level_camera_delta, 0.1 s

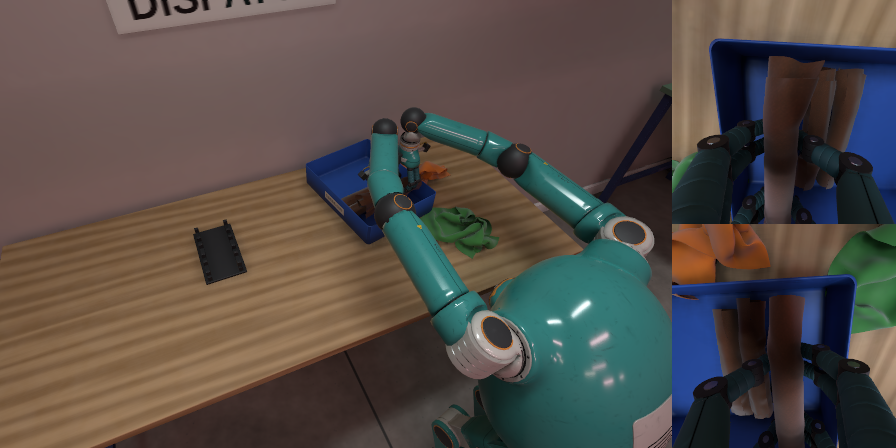R 225 868 1014, 0 100 1, 56 0 -83, 22, tips 0 -18 144, 12 19 147, -12 22 147. L 141 869 956, 1 100 0, -57 1 83, 19, tips 0 16 144, 12 -20 147, -12 -20 147. Base. Camera 977, 1 72 69, 100 -1 0

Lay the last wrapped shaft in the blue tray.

R498512503500500500485t500530485i500474489m500471488 L497511503500500500485t500472485i500526488m500526488 B500500500
